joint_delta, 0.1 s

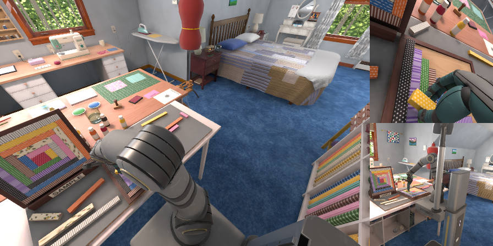R joints -48 10 -34 124 -17 37 66, 419 72 74, -23 18 -96, 76 -58 -29, 18, tips 12 24 104, 19 54 105, 6 56 105. Torso joints 553. Base. Camera -4 99 670, 49 -52 -69, -73 -69 0

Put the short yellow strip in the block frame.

R531518475484528526537485t500510497i499496499m500496499 B500500500
